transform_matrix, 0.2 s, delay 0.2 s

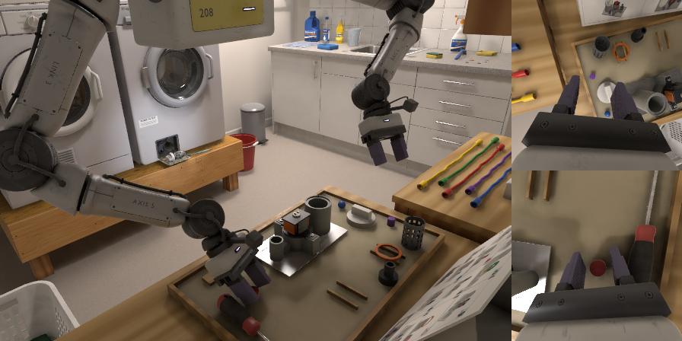R 342 -199 38, 61 19 -76, 30 -95 0, 42. L 387 231 191, 55 -25 -80, -42 -91 0, 52. Base. Camera 761 -579 570, -65 62 -43, 70 71 -4
right matrix: 0.729 0.300 0.615 0.342 0.231 -0.954 0.192 -0.199 0.644 0.001 -0.765 0.038; gripper: 0.042
left matrix: 0.724 -0.420 0.548 0.387 -0.336 -0.907 -0.252 0.231 0.603 -0.002 -0.798 0.191; gripper: 0.052
base: 0.000 0.000 0.000

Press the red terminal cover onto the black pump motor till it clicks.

right matrix: 0.730 0.300 0.614 0.341 0.231 -0.954 0.192 -0.200 0.644 0.002 -0.765 0.038; gripper: 0.002
left matrix: 0.724 -0.420 0.547 0.387 -0.336 -0.907 -0.252 0.231 0.603 -0.001 -0.798 0.191
